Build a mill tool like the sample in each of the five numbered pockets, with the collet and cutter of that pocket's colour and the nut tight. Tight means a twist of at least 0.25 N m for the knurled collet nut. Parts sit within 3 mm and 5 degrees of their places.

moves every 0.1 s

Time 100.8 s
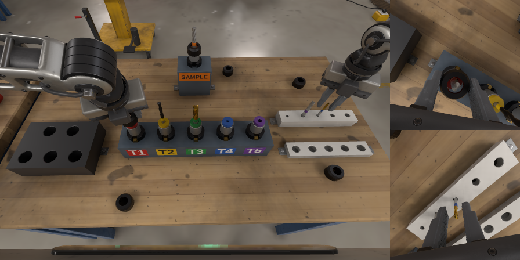C557 R597610344500600500588500452023e616526280 L458593322489594532595500532041e395528292 E500557

R500515500 L500512500
R500508500500500500500 L500510500
L500509500
L500506500
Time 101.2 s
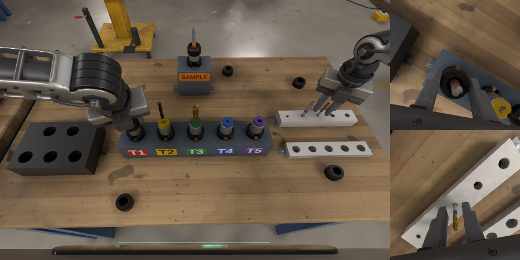C557 R597614344500600500588500452023e615528281 L459598322490594532595500532041e395530292 E500557

L499503500
L499503500500500500500
hold
hold
R500500500500500500477 L499503500500500500512
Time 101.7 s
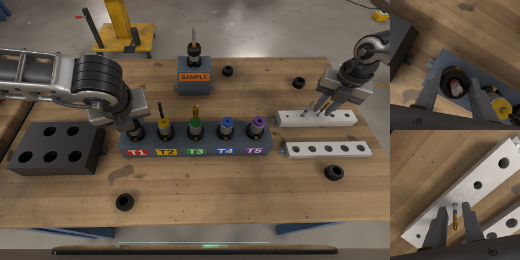C557 R597614344500600500588500452023e615528282 L459598322489594533595500532041e395531292 E500557

hold
hold
hold
L500496500
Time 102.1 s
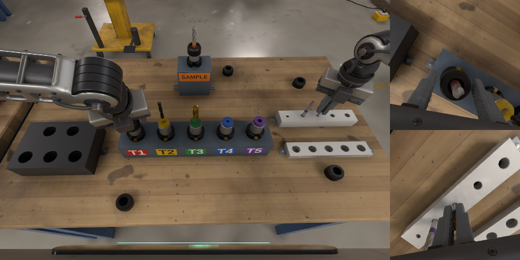C557 R597614344500600500588500452005e615528281 L458599322489594533595500532053e395531292 E500557

L500490500
L500483500
L500477500500499500500
L500478500499495500500
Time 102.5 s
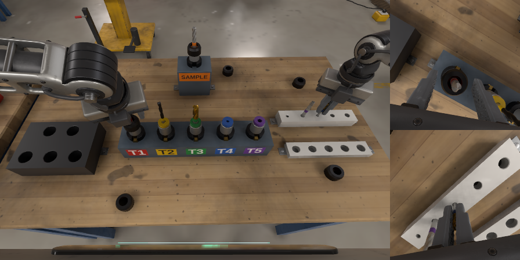C557 R597614344500600500588500452005e615528281 L458592322489594533595500532053e394528292 E500557

L499485500498490499500
L499492500497486499500
L499496499497484499500
R500497500 L499498499497483498500
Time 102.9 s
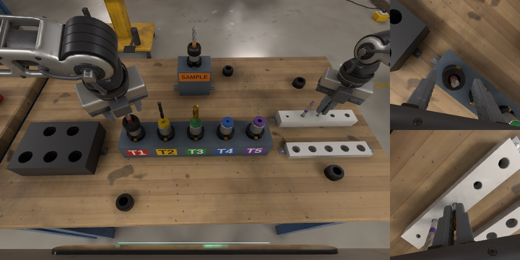C557 R597614344500600500588500452005e615528281 L458587322485595527587500550053e396526293 E500557

R500491500 L500499499496482498500e506498505
R500479500 L500500499497482498500
R500467500 L500501499497482497500
R498457499 L499501499497482497500
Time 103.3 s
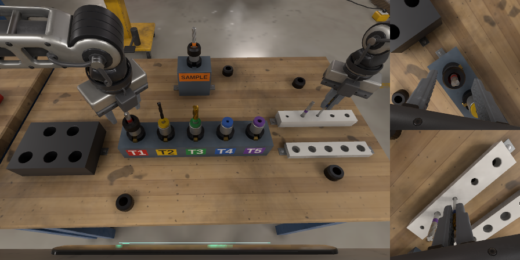C557 R597608344500600500588500452005e617525279 L458587321482597519573500569053e398526295 E500557

R495450499 L499501499498482497500
R487451497 L500502499498482497500
R477455494 L500503499498482497500
R467464491e498484501 L500503499498483497500
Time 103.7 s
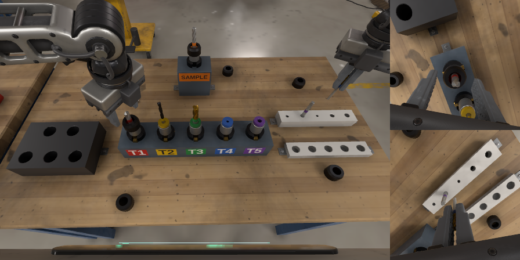C557 R591585342500600501588500452005e618519276 L458588321483598509548500588053e398528295 E500557

R458474488 L500502500498482496500
R452485486 L501502500499482496500
R449494486 L501503500499482497500
R448498486 L501503500499482496500
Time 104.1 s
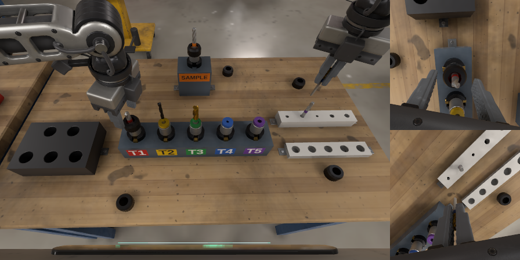C557 R571577337501600500588499452005e615515280 L458590321487599503522500598053e398530294 E500557

R448500486e484494519 L501503500500482496500
R448501485e481494521 L500502500500483496500
R449501485e477495523 L500502500500483496500
R449501486e475494523 L501503500500482496500
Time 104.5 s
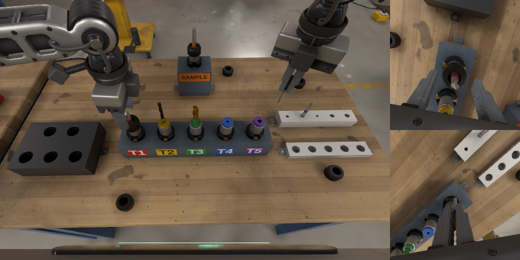C557 R549577330501600500588499452005e607512289 L458591321493600500495500600053e396531293 E500557

R448501486 L501503500500482496500
R451501486 L500502501501483497500
R455502487 L500502501501484497500
R464501490 L501502500501487497500
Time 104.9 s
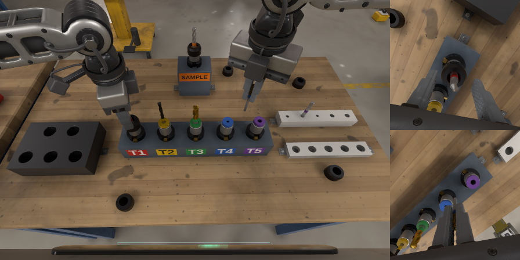C557 R527578324501600500588499452005e594510299 L459592321498600499469500595053e394533291 E500557

R475500493 L501501500501492498500
R487500496 L501503500501496499500
L500507500
L500511500
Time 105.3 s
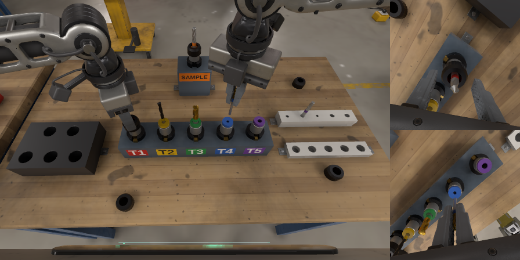C557 R520578322500600500588500452005e588510302 L459593321500600500462500592053e394534290 E500557

L500512500
R500500500 L500509500
hold
hold
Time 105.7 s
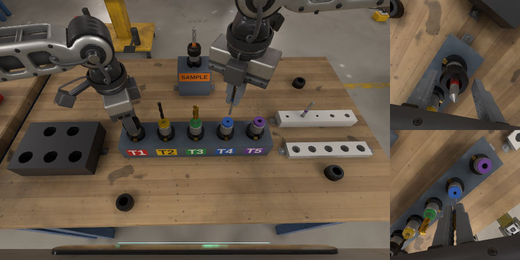C557 R520578322500600500588500452005e589510302 L459597321500600500462500592053e394535290 E500557

hold
L500500500500500500460
L500500500500500500460
L499500501500500500460
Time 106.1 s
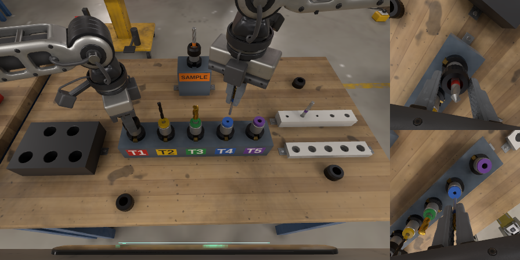C557 R520578322500600500588500452005e588510302 L459597321500600500462500592041e394535290 E500557

hold
R500503501 L500500500500511500500
R500508501 L500500500500530500500e501493502
R500513500 L500500501500544500500
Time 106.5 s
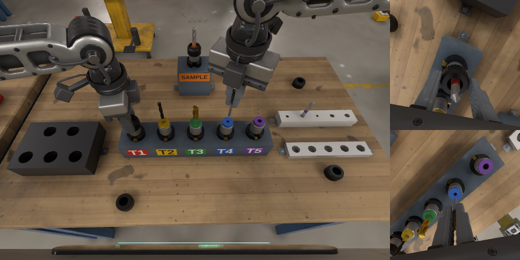C557 R520580322500600500588500452005e588511302 L459597321500600500491500600041e394534290 E500557

R500515500 L500500501500548500500
R500515501 L500500500500548500500
R500512501 L500500500500549500500
R500512501e499503501 L500500500500549500500
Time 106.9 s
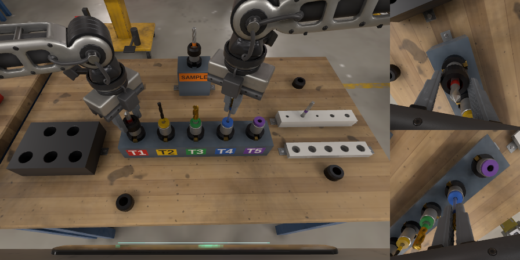C557 R520586322500600500588500452005e588514303 L459597321501600500560499580041e394533290 E500557

R500516500e497505502 L500500500500549501500
R500518500e498508502 L500500500500549501500
R500518500e498509502 L500500500500548500500
R500515500e500506501 L499500500500548500500
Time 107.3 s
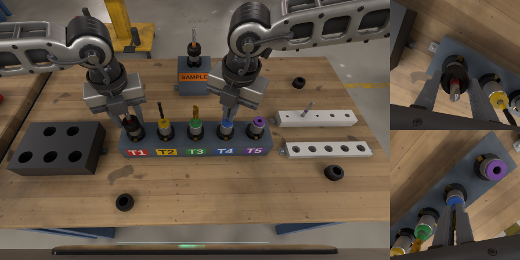C557 R520594322500600500588500452005e587517304 L459597321501600500598499520041e394532291 E500557

R500511500 L499500500500549501500
R500507500 L499500500500549501500
L499500500500549501500
L499500500500549501500
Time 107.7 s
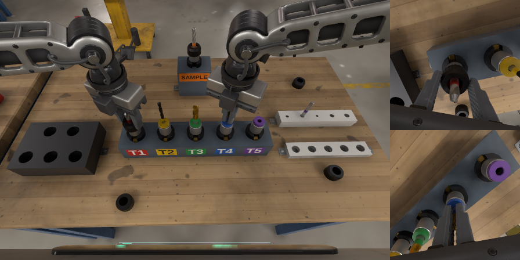C557 R520596323500600500588500452005e586518304 L459597321501600500586499449041e394531291 E500557

L499500500500548501500
L499500500500537501500e500495501
L499500501500518501500
L499500501500505501500
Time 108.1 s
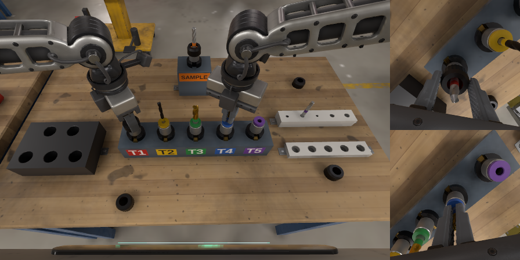C557 R520596323500600500588500452005e586518305 L459597321501600500556499417041e394529292 E500557

hold
hold
R500503500500499500512 L499500500500500500511
hold
hold
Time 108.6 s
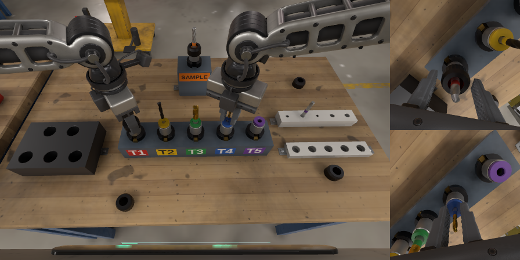C557 R520596322500600500588500452017e586519304 L459597321501600499556499417052e394529291 E500557

hold
R500497500 L500500500501487501500
R500491500 L500500500500465501500
R500481500 L500500500500450500500
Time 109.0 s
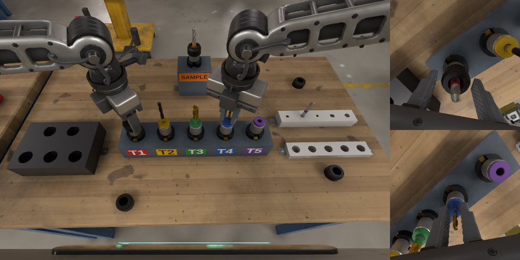C557 R520595323500600500588500452017e587518304 L459597321500600500574500433052e394530291 E500557

R500470500 L500500500500445500500
R502468501 L500500500500445500500
R507473502 L500500500500445500500e500500500
R517484505 L500500500500445500500
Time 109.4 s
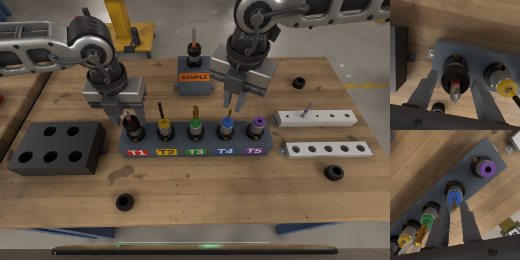C557 R522582323500600501588500452017e589512302 L459597321500600500600500509052e394531291 E500557

R530496510 L501500500500445500500
R541505514499500500503 L500501500500445500500
R547510515 L500500501500444500500
R548514516500500500503 L500500500500444500500
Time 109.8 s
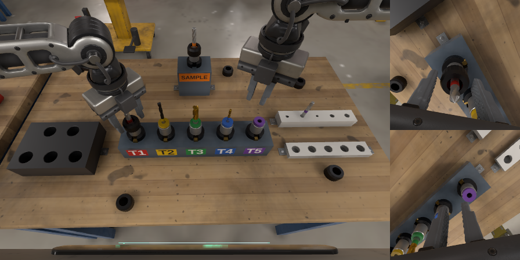C557 R538583328500600500588500453020e600514295 L459597321500600500560500580052e394533291 E500557

R548516516e523506481 L500500500500445500500
R547517516 L500500500500445500500e500500500
R547516516 L500500500500445500500
R548517515500501500503 L500500500500445500500
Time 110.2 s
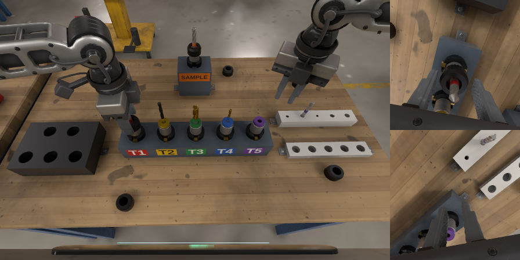C557 R559590335500600500588500453022e610517287 L459597321500600500481500598052e394534290 E500557

R548516515 L500501499500445500500
R545516515 L500500500500445501500
R541514514 L500500500500445501500
R533511511 L500500500500444500500
